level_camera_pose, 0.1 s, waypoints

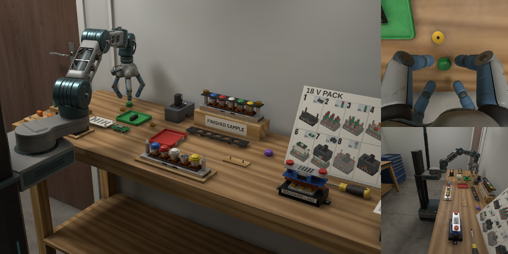R -295 813 2257, 0 100 0, -18 0 98, 61, tips 0 -40 158, 40 0 157, 0 40 157, -40 0 157. Base. Camera 875, 0 40 92, 100 0 0
R426703814500600500482500598061t500500500i500500500m500500500r500500500 B500500500

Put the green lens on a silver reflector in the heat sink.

R426705814500600500482500598060t500502500i498500500m500498500r502500500
